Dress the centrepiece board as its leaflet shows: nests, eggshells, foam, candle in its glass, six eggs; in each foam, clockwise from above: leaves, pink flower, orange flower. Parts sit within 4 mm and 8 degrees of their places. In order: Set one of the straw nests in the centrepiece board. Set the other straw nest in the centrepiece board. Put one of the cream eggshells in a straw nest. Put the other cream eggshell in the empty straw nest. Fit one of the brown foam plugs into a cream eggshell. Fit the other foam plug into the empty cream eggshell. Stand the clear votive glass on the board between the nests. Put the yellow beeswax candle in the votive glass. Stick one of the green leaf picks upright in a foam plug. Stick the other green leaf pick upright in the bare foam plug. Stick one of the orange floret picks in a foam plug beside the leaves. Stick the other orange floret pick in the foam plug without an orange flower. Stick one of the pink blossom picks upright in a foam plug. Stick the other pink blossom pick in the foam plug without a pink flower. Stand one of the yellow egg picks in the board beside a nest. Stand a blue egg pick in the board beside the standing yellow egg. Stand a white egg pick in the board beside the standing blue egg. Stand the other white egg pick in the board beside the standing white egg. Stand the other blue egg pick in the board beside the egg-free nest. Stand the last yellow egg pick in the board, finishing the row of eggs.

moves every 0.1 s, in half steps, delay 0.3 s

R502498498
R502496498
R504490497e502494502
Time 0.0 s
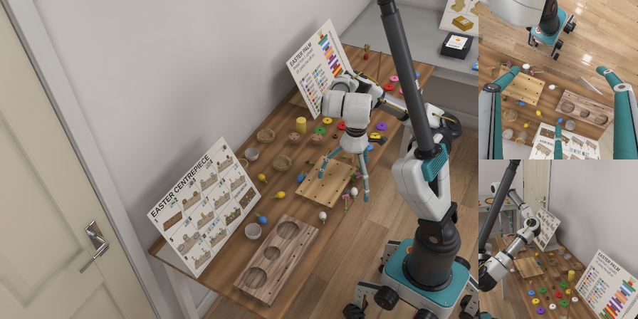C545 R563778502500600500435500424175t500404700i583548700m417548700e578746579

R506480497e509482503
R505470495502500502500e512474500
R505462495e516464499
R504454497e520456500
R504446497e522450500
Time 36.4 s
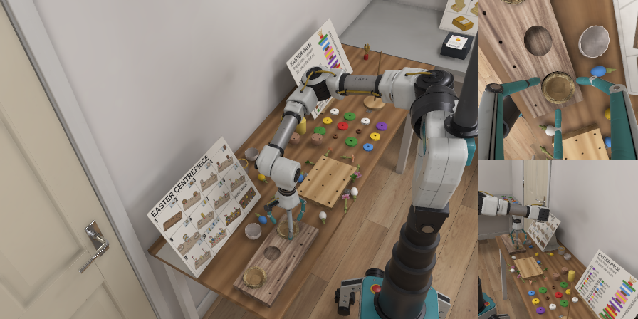C545 R511829498499600503493497600087t500450699i544525700m457525699e547733574

hold
hold
hold
hold
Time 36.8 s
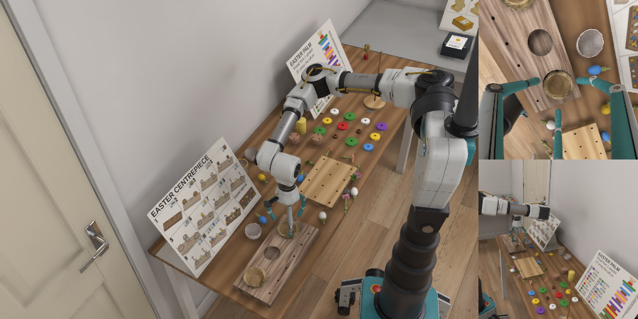C545 R511826498499600503493497600087t500450699i544525700m457525699e546732575

R496482499t500505500i496497500m505498500
R484470499500502500500
R451464500498510500500t500505500i496498500m504498500
R419470500498518498500t500501500
R389478503496528499500t500505500i494497499m506496500
R376486501496532499500t500502500i498499500m502499500
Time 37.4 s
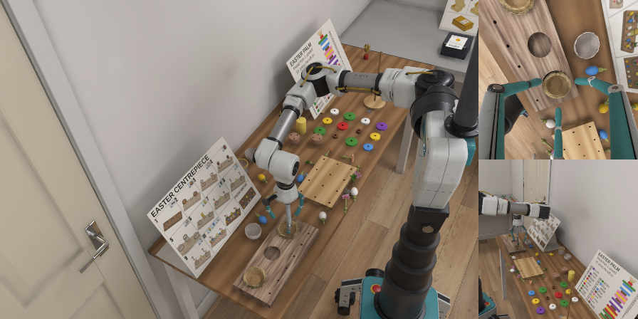C545 R508823498499600503494497600078t500455699i540523700m461523699e546731574

R385504502496530501500t500504500i496497500m504497500
R407522502498524502500t500499500i501501500m498501500
R443536500498516502500
R474540501
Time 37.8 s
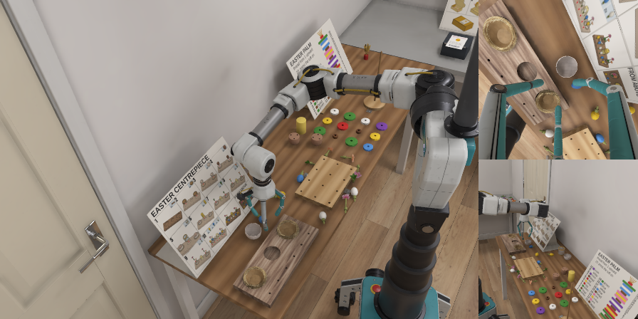C545 R485821499501600500514500599070t500458699i536521699m465520699e541731567

R494528499
hold
hold
hold
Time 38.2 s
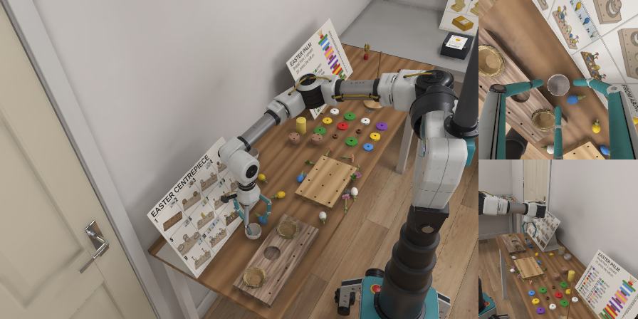C545 R480827499501600500519500598073t500457699i537522699m463521699e539734562

hold
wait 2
R502510498
R502524498
R503534495
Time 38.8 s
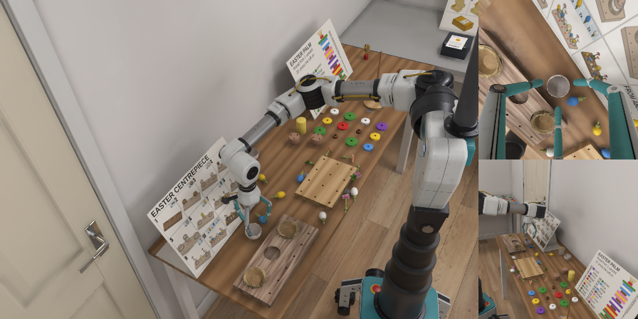C545 R480827499500600500519500598073t500457699i537522699m463521699e540735562

R502534498502500500500
R502528498
R502522498
R502512498
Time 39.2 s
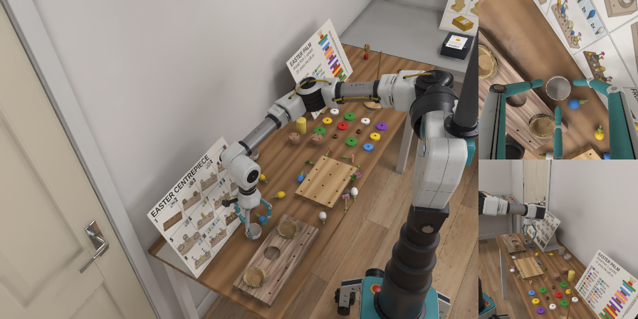C545 R480833499500600500519500598073t500457699i537522699m463521699e540737561

hold
hold
hold
R502498498t500505500i496497500m504498500
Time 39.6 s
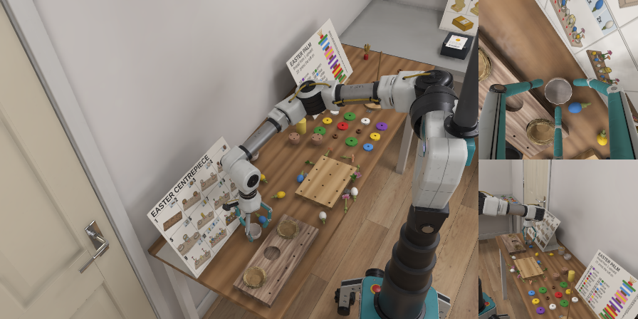C545 R480836499500600500519500598073t500457699i537522699m463521699e540739560

hold
Rm504498500
Rt500504500i496498500m504498500
Rt500504500i496498500m504498500
Rt500504500i496498500m504498500
Rt500504500i496498500m504498500
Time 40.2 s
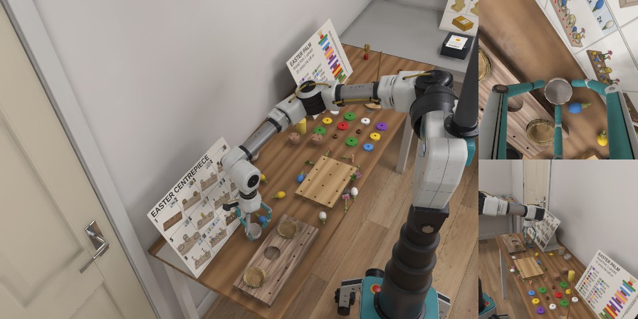C545 R480836499500600500519500598063t500462699i533519699m467519699e540739560

Rt500504500i496498500m504498500
Rt500501500i499499500m501499500
Rt500503499i495497499m505497499
R502488498
R501474496t500504499i494496499m506496499
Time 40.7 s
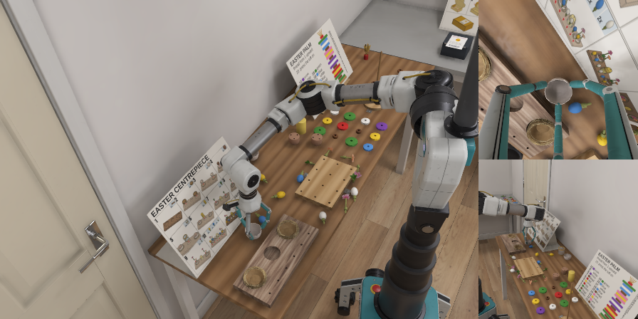C545 R480836499500600500519500598055t500467699i530517700m471517700e540739560

R500456480
R502446453
R503444414500502500500i495497499m505497499
R503450378500504500500
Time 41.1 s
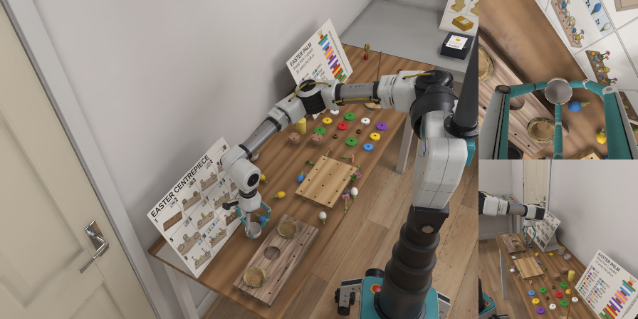C545 R480831498500600500519500598054t500467699i529517699m471517699e539737561

R501458356500504500500
R501466345500506500500
R502474349
R504486361500504502500
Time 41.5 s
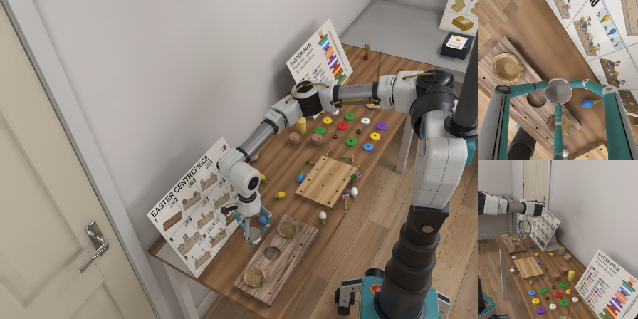C545 R480823480500600500521500598054t500467699i529517699m471517699e534734548

R504504394500504502500
R503524437
R501530473
R501520492
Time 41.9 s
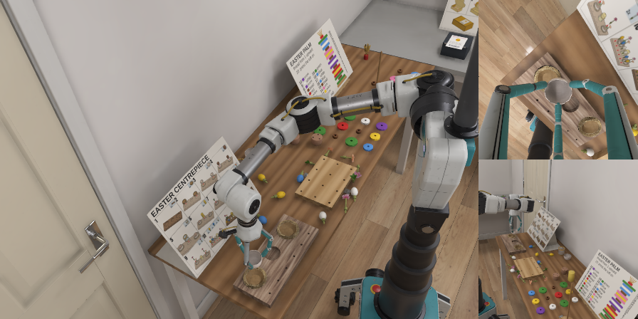C545 R480821454500600501524499597054t500467699i529517699m471517699e529733528

hold
hold
hold
hold
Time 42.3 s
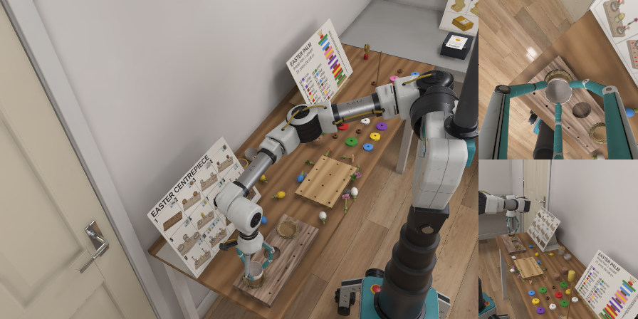C545 R480825452500600500524500597054t500467699i529517699m471517699e530736524

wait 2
R502510500
R500522500500500498500
R500532500
R500534498
R502530498
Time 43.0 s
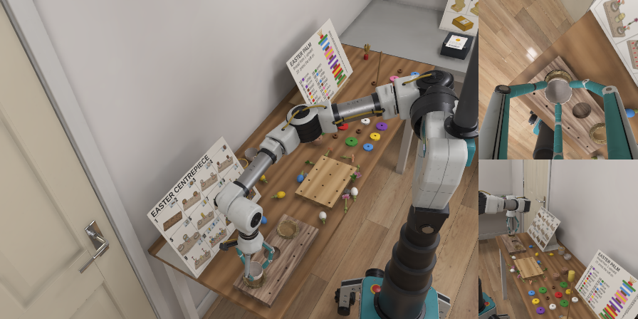C545 R480826452500600500524500597054t500467699i529517699m471517699e530737524

R502520498
R502510498
hold
hold
